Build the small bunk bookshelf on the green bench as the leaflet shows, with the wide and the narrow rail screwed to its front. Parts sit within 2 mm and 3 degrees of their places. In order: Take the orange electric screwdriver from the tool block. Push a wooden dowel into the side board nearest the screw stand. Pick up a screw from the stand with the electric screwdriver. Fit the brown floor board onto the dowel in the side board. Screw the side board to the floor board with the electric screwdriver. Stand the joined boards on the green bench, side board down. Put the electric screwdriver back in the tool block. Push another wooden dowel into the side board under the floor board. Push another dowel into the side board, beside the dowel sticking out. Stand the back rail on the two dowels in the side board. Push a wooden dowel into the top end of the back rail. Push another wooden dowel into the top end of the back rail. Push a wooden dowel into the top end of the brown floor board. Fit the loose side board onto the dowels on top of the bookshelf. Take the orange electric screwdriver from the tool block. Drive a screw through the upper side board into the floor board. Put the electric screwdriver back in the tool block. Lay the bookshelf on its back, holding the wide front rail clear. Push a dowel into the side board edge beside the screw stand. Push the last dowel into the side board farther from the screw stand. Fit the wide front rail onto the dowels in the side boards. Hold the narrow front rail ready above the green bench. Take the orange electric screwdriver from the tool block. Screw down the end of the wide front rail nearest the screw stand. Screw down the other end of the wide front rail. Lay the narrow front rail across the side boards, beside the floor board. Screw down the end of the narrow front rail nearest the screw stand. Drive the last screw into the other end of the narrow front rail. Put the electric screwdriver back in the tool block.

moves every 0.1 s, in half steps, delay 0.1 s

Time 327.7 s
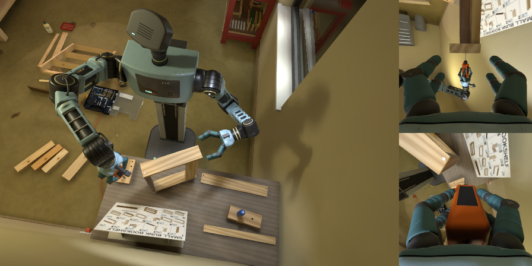C566 R431734306499600500446500416034t519477629i519527631m481524630r481475631e387689370 L526753341412534467535500406084t519550631i519449631m481451631r481550631e561781418

R394570485500546500500
R394570485498546501500
R394570483499546503500
R394568485499546503500
R394570485501546502500e471530508
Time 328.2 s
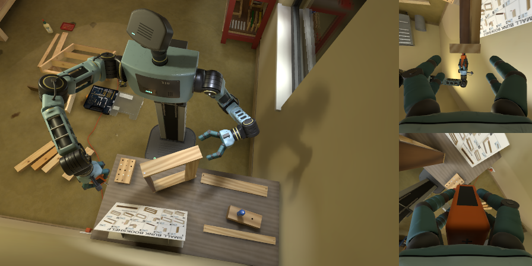C566 R408749302499600501420500440034t519477629i519527631m481524630r481475631e376696372 L526753341412534467535500406084t519550631i519449631m481451631r481550631e561781418

R396568484498546501500
R399568485498544501500
R409560487498540501500
R423550490498534501500
R452530494498522501500
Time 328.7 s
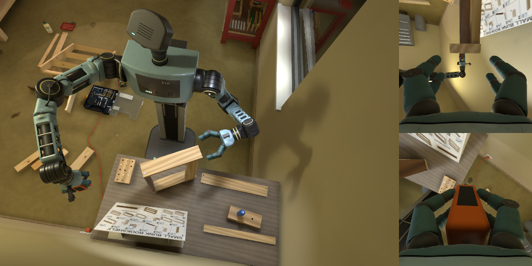C566 R387765299499600501405500469034t519477629i519527631m481524630r481475631e371703373 L525753341412534467535500406084t519550631i519449631m481451631r481550631e561781418

R478512498 L502500504
hold
hold
hold
hold
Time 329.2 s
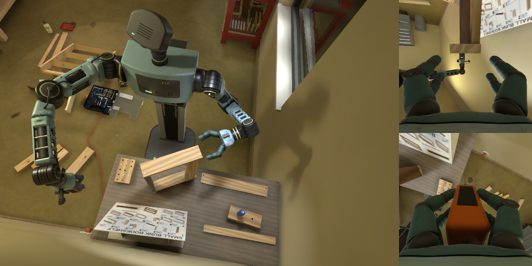C566 R382768298499600500403499475034t519477629i519527631m481524630r481475631e371704373 L526753341412534467535500406084t519550631i519449631m481451631r481550631e561781418

hold
hold
R505496502
hold
hold
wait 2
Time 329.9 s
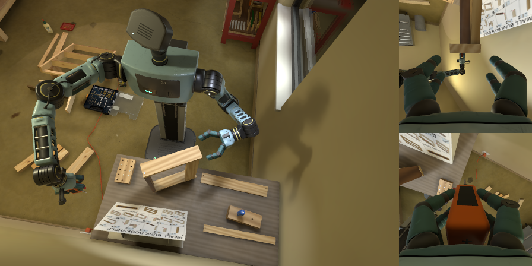C566 R383768298499600500403499475034t519477629i519527631m481524630r481475631e371704373 L526753341412534467535500406084t519550631i519449631m481451631r481550631e561781418

hold
B500503507
B501509521
B501517539
R512494502501500502500 B501524554
B500529563
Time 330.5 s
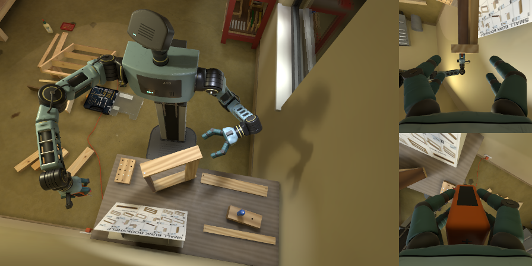C566 R397768290500600500405500468034t519477629i519527631m481524630r481475631e384704362 L536753345415535460542500409084t519550631i519449631m481451631r481550631e568781426

B500531567
R502494506 B500530567
B501526561
L491496506499500498500 B501521549
B501515533
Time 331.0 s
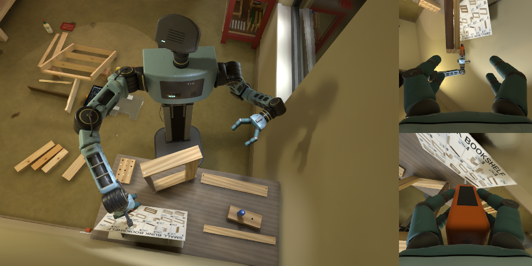C566 R454767275498600500416499445034t519477629i519527631m481524630r481475631e417704342 L575753362427534440563500423084t519550631i519449631m481451631r481550631e582781447

B500507516
B501504511
B504508521
B507515538
B509522553
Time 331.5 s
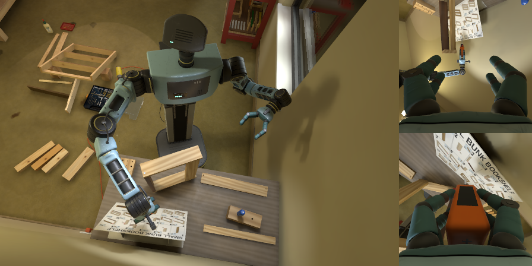C566 R466768272499600500420500440034t519477629i519527631m481524630r481475631e431704335 L581753367432535436569499427084t519550631i519449631m481451631r481550631e586781454

B510526563
B511528567
B511527566
B510524559
B508519548
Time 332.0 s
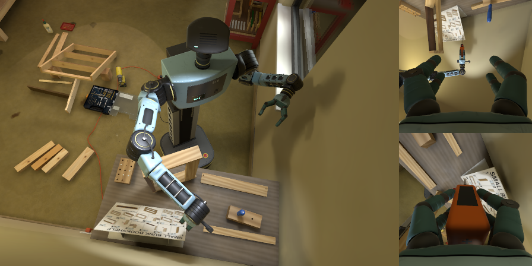C566 R522767268498600500437499423034t519477629i519527631m481524630r481475631e470704321 L612754388448534422584500445084t519550631i519449631m481451631r481550631e593781473

B505513532
B502506515
B503503511
B507506522
B512512539
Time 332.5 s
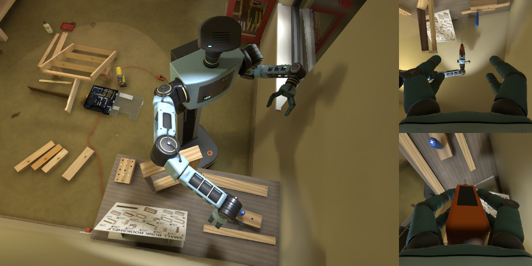C566 R542767270499600500444499417034t519477629i519527631m481524630r481475631e486704318 L619753398456535417588499453084t519550631i519449631m481451631r481550631e595781479

B516518554
B519521564
B520522568
B519522566
B517519560
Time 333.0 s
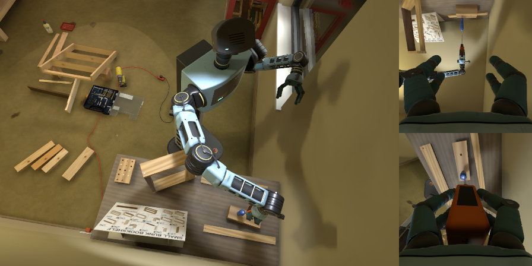C566 R591768277498600500463499407034t519477629i519527631m481524630r481475631e527704312 L640754418475534410596500473084t519550631i519449631m481451631r481550631e597781494

B514515549
B509510534
B504505516
hold
hold
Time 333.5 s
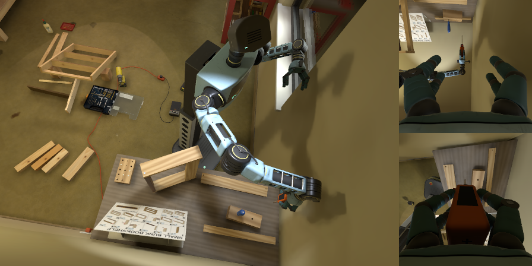C566 R618767287499600499476499403034t519477629i519527631m481524630r481475631e545704312 L648753434487534407599500486084t519550631i519449631m481451631r481550631e596781501

hold
hold
hold
hold
hold
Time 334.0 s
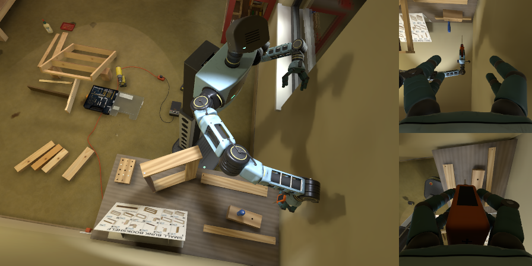C566 R617768287499600499476499403034t519477629i519527631m481524630r481475631e545704313 L647753433487535407599500486084t519550631i519449631m481451631r481550631e596781501

hold
hold
R485518491
R476542477
R462568464i501444453r501555453
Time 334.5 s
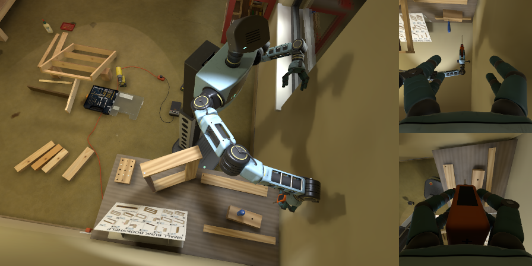C566 R616769286499600499476499403034t519477629i519527631m481524630r481475631e544705312 L647753433487535407599500486084t519550631i519449631m481451631r481550631e596781501

R453582454
R447590450
R445594449
R446594451
R452594455
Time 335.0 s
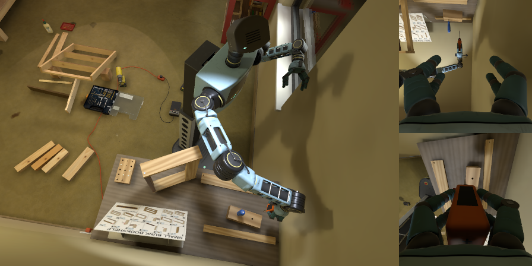C566 R607788276499600500476499403034t519477629i519527631m481524630r481475631e540715309 L647753433487535407599500486084t519550631i519449631m481451631r481550631e596781501

R465588467
R480576482497500499500
R491548495
R496522502
hold
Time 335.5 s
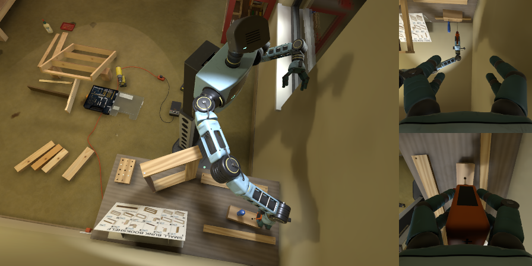C566 R601805270499600499475499403034t519477629i519527631m481524630r481475631e540722308 L647753433487535407599500486084t519550631i519449631m481451631r481550631e596781501

hold
hold
hold
R498512505
R498528505
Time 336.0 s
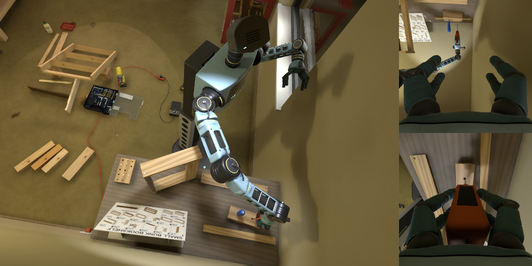C566 R601807270499600499475499403034t519477629i519527631m481524630r481475631e540723308 L647753433487535407599500486084t519550631i519449631m481451631r481550631e596781501

R498540505
R498542505
R498542505
R499542503
R499542503
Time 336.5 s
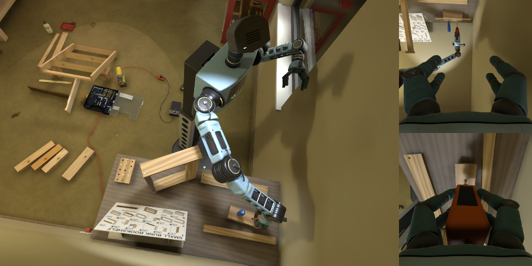C566 R601817270499600499475499403034t519477629i519527631m481524630r481475631e543728310 L647753433487535407599500486084t519550631i519449631m481451631r481550631e596781501

R499542503
R499542503
R499540503
R497528503
hold
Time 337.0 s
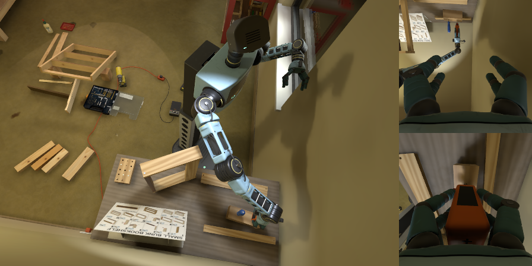C566 R601825270499600499475499403034t519477629i519527631m481524630r481475631e547735312 L647753433487535407599500486084t519550631i519449631m481451631r481550631e596781501

hold
hold
R499498503t500531485i501451469m501453470r501547469
Rt500512497i500480494m500481494r500519494
Rt500499500i500501500m500501500r500499500
Rt499497500i500503500m500503500r500497500
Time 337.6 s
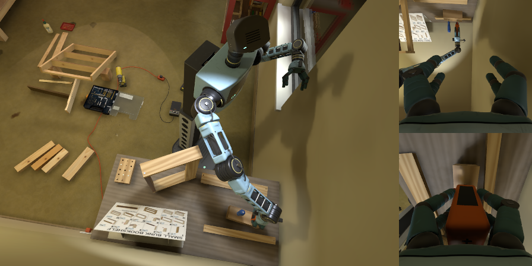C566 R601826270499600499475499403036t519476630i519528631m481525631r481474631e547735313 L647753433487535407599500486084t519550631i519449631m481451631r481550631e596781501

Rt499495500i500504500m500504500r500496500
Rt499483501i500516500m500517500r500483500
Rt500484501i500516500r500483500
Ri500510500m500512500r500489500
Ri500502500m500504500
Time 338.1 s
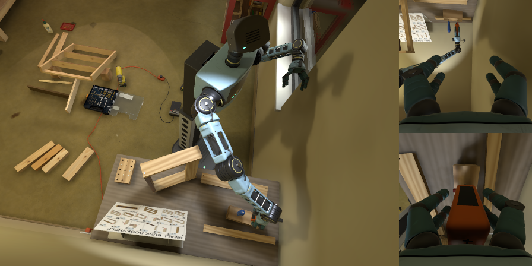C566 R601826270499600499475499403068t519459631i519543631m481541631r481459631e547735313 L647753433487535407599500486084t519550631i519449631m481451631r481550631e596781501

hold
R496494502
R496470502
R497442503e487454484
R499410503e473436481
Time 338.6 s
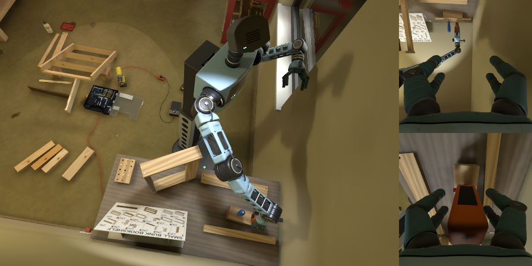C566 R601822270499600499475498403070t519457631i519543631m481543631r481457631e545732311 L647753433487535407599500486084t519550631i519449631m481451631r481550631e596781501

R497392503e470434480
R497392503e472438483
R497406503
R499438503
hold
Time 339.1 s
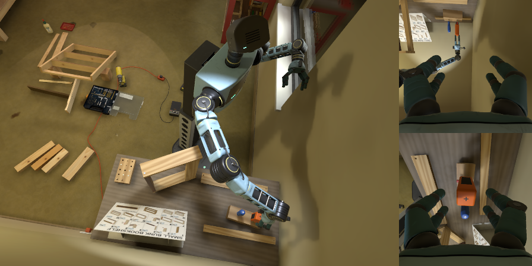C566 R601802271500600498475498403070t519457631i519543631m481543631r481457631e539719308 L647753433487534407599500486084t519550631i519449631m481451631r481550631e596781501

hold
hold
hold
hold
R497478486 L503526501510500498500
R495456467 L506558500520500496500
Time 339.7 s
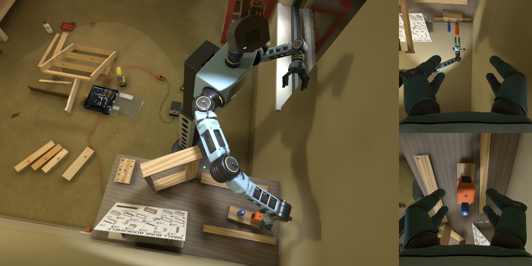C566 R601801271499600499475499403070t519457631i519543631m481543631r481457631e539719308 L647753433487535407599500486084t519550631i519449631m481451631r481550631e596781501

R496434448 L510590498532500494500
R495424439 L510606498540498492500
R495424439500500500500 L507614501544498491500
R494434448 L503614503546498490500
R495456467 L498612505547498489500
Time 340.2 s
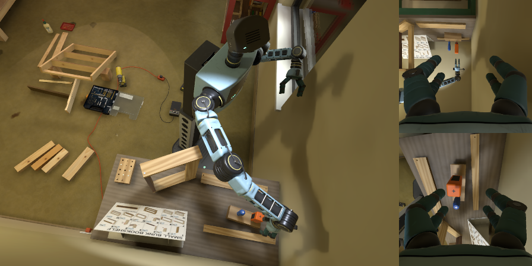C566 R600787259500600499475499403070t519457631i519543631m481543631r481457631e545718310 L649774433490557419599498486084t519550631i519449631m481451631r481550631e593779505

L494608507547498489500
L491604510547498488500
L487600512545496488500
L485596510545496488500e500488515
L481594512547496488500e504490509
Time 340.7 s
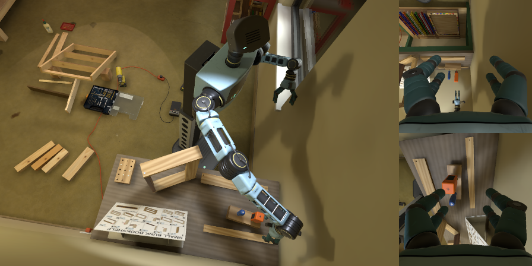C566 R600783256499600499475499403070t519457631i519543631m481543631r481457631e547718311 L648798434496582442599495487084t519550631i519450631m481450631r481550631e591775511

L482590514547496488500e509494507
L479586517546496490500e512496504
L480582519546496490500e514500498
L478578520545496488500e517504493
L480568519541496490500e515506490
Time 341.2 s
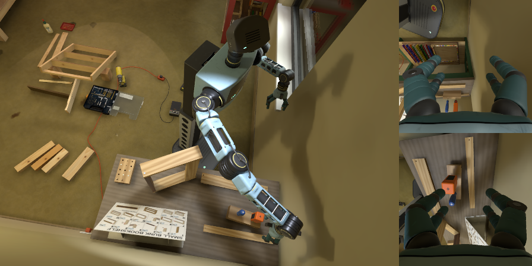C566 R600783256499600499475499403070t519457631i519543631m481543631r481457631e547718311 L645818438505596473599491487084t519550631i519450631m481450631r481550631e593775511

L481556516533496491500e513508488
L487534512521498494500e509506490
hold
L497504503
hold
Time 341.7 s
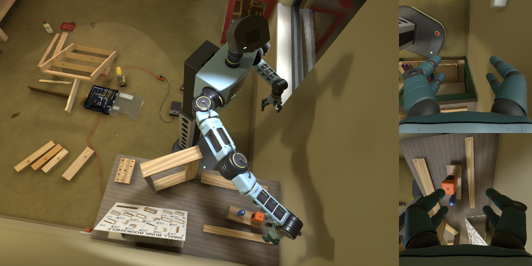C566 R600783256499600499475499403070t519457631i519543631m481543631r481457631e547718311 L642827441511599492598488487084t519550631i519450631m481450631r481550631e595776510

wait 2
B500500499
B500500494
B500501488
B499501481
B499501474
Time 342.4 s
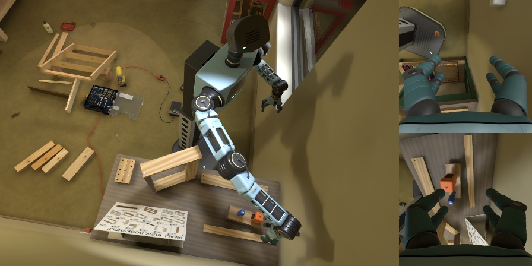C566 R596783255499600499473499404070t519457631i519543631m481543631r481457631e544718311 L642827439510599491598489484084t519550631i519450631m481450631r481550631e597776508

B499502468
R496498502 B499502462
B498502456
B498503451
B499503445
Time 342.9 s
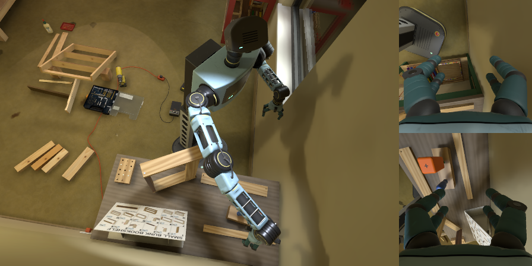C566 R571783250499600499460499408070t519457631i519543631m481543631r481457631e526718314 L642827426509599490595489471084t519550631i519450631m481450631r481550631e608776501

B499503440
B498503436
B498504432
B498504427
B498504423
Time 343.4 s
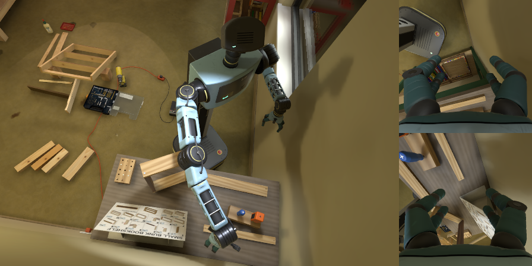C566 R529783249499600499440499420070t519457631i519543631m481543631r481457631e498718322 L639827404506599488586489450084t519550631i519450631m481450631r481550631e623776484

B497504421
B497505419
B498505417
B498505415
B498505414
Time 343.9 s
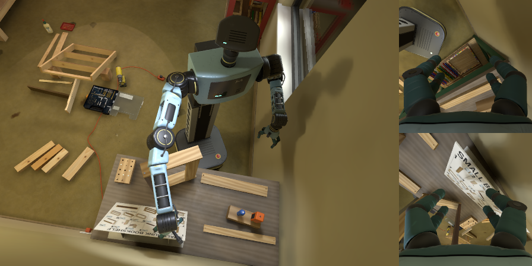C566 R470783266499600500417499444070t519457631i519543631m481543631r481457631e468718343 L625827376502599487565489424084t519550631i519450631m481450631r481550631e636776459

B497505413
B498505413
B498504414
B498504415
B497504416
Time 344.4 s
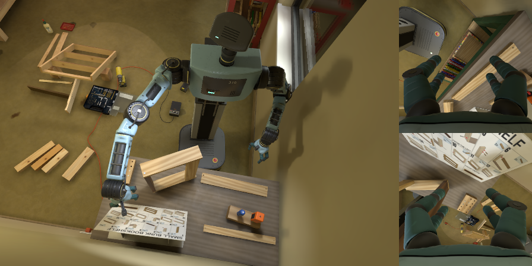C566 R426783296499600500405499470070t519457631i519543631m481543631r481457631e444718373 L606827357498599487540489409084t519550631i519450631m481450631r481550631e640776430

B497505418
B498505421
B498504424
B498504427
B498504431
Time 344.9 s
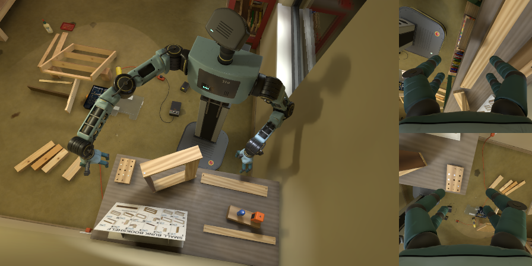C566 R392783337499600500400499500070t519457631i519543631m481543631r481457631e432718405 L582827343495599488512489401084t519550631i519450631m481450631r481550631e636776404

B498504435
B498503440
B498503445
B499502451
B499502456
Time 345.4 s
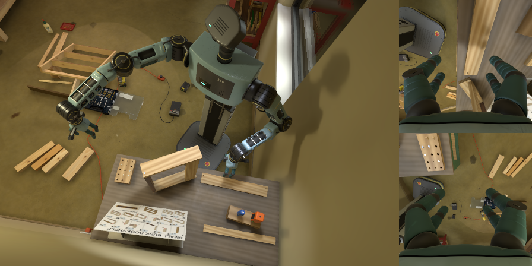C566 R375783375499600500402499522070t519457631i519543631m481543631r481457631e429718431 L561827338492599489489489401084t519550631i519450631m481450631r481550631e629776386

B499502462
B499502468
B499502474
B499501480
B500501487
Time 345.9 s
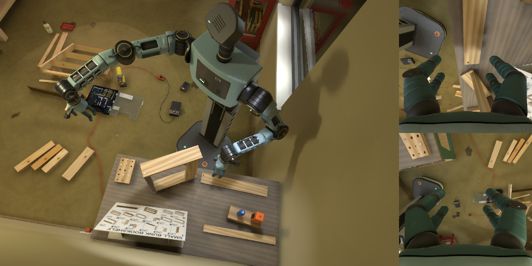C566 R370783397499600501406499534070t519457631i519543631m481543631r481457631e430718445 L550827337491599490477489403084t519550631i519450631m481450631r481550631e623776377

B500500494
hold
hold
hold
hold
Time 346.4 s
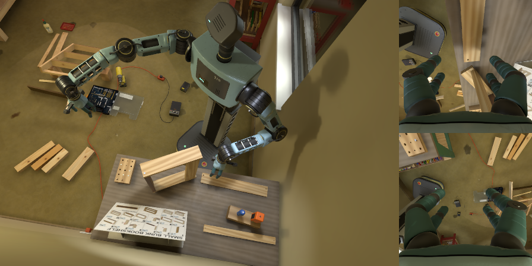C566 R369783400499600501407499536070t519457631i519543631m481543631r481457631e430718446 L548827337491599491476489404084t519550631i519450631m481450631r481550631e622776376

R503500503 L503502501
R503512501e500516496 L503512501e497514499
R503528501e500532496 L503530501e497532499
R504546500e500550496 L501548502e497548499
R503558501e500558496 L501558502e497554499
R503560503e500560496 L501560502e497554499
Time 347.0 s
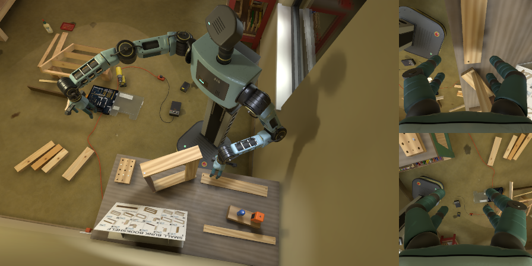C566 R369788400499600501407499536070t519457631i519543631m481543631r481457631e431725446 L548833337491599491476489404084t519550631i519450631m481450631r481550631e622782377

R503554503e501554497 L503554501e499552498
R503538503e501546497 L503540501e498550496
hold
hold
hold
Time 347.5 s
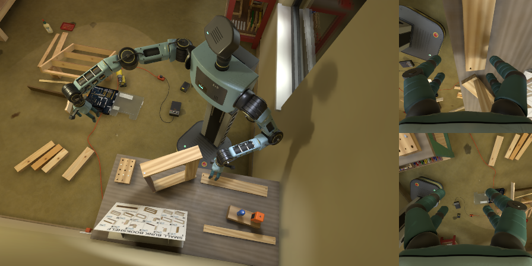C566 R369798400499600501407499536070t519457631i519543631m481543631r481457631e430733446 L548842337491599491476489404084t519550631i519450631m481450631r481550631e622790376

hold
hold
L526500489502500499500i500501500m500502500r500498500
L556498477503498497500t500490500i500515500m500516500r500484500
L588498467505496496500t500498500i500502500m500501500r500499500e544466508
L606498459506496493500t500487499i500519499m500518499r500482499e547460515
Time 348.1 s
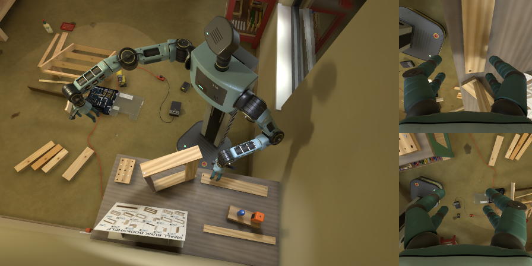C566 R369798400499600501407499536070t519457631i519543631m481543631r481457631e430733446 L556842334492599492476490403071t519545631i519457632m481458631r481542631e627787377

L618498454506496493500t500504500i500495500m500494500r500506500e545458516
L620498451506496493500t500505500e540458514
R503500501 L620498451506496493500e535462512
L621500453505496491500i500495499e528468510
L619504454505496491500e522472506
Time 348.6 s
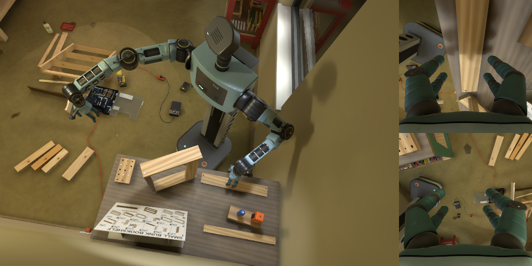C566 R369798400499600501407499536070t519457631i519543631m481543631r481457631e431733446 L581842324496600497479496402079t519548631i519453632m481453631r481547631e636778381

L614514456505496491500e515478500
L580536470
L545556484
L516548496
L504526500499500498500
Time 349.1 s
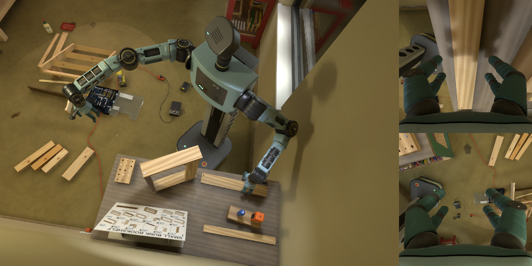C566 R369798400499600501407499536070t519457631i519543631m481543631r481457631e431733446 L596848318499600500480500402080t519548631i519452631m481453631r481548631e637776380

hold
hold
hold
L501518502
L498536501
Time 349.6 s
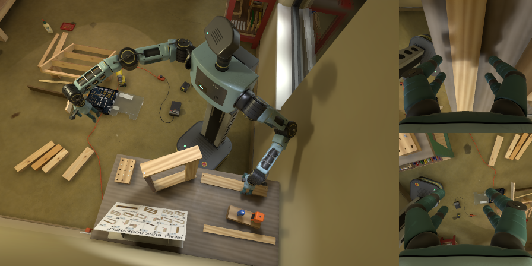C566 R369798400499600501407499536070t519457631i519543631m481543631r481457631e431733446 L596851318500600500481500402080t519548631i519452631m481453631r481548631e637777380

L498544501
L500542500
L501538502500502500500
L501534502
L502522504
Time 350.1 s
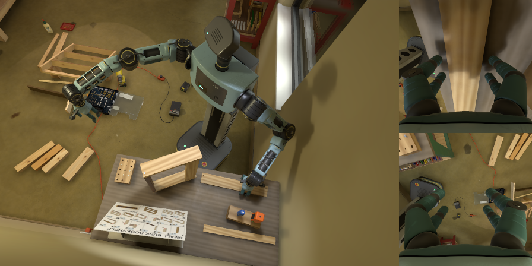C566 R369798400499600501407499536070t519457631i519543631m481543631r481457631e431733446 L596860317500600500480500402080t519548631i519452631m481453631r481548631e634779379

L501510502
hold
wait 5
L502498499
hold
hold
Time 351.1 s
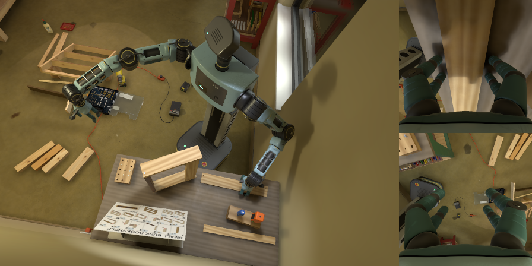C566 R369798400499600501407499536070t519457631i519543631m481543631r481457631e431733446 L596861317500600500480500402080t519548631i519452631m481453631r481548631e634780378

hold
Lt500496500i500505500m500504500r500496500
hold
Lt500496500i500505500m500504500r500496500
Lt500496500i500505500m500504500r500496500
Lt500496500i500505500m500504500r500496500
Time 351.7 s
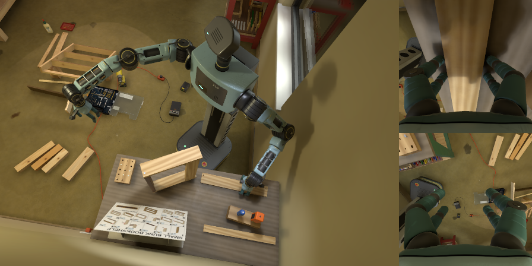C566 R369798400499600501407499536070t519457631i519543631m481543631r481457631e431733446 L596861317500600500480500402068t519543631i519458631m481457631r481543631e634779378

Lt500496500i500505500m500504500r500496500
Lt500496500i500505500m500504500r500496500
Lt500496500i500501500m500505500r500495500
Lt500495500i500499500m500505500
Lt500499500i500502500m500501500r500499500
Lt500482497i500531494m500529494r500472494
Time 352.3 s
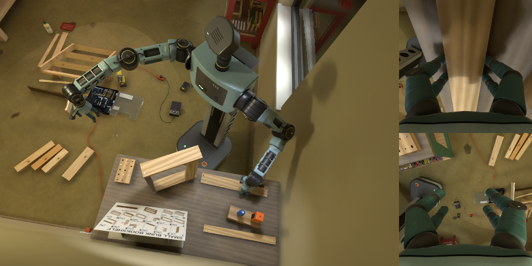C566 R369798400499600501407499536070t519457631i519543631m481543631r481457631e431733446 L596861317500600500480500402062t519538631i519460631m481461631r481539631e634780378

Lt500465488i500554477m500553477r500448478
Lt500454478i500564458m500563458r500437459
Lt500455479m500562459
hold
Lr500439460
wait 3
Re498514501
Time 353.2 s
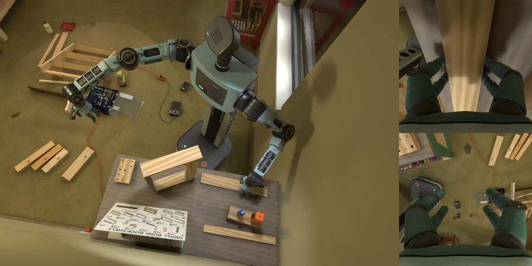C566 R369798400499600501407499536070t519457631i519543631m481543631r481457631e430733446 L596861317500600500480500402056t519535630i519463631m481463631r481536631e634780378

Re497520503
Re498526505 Le500504500
Re499526503 Le498502501
hold
Re503524497
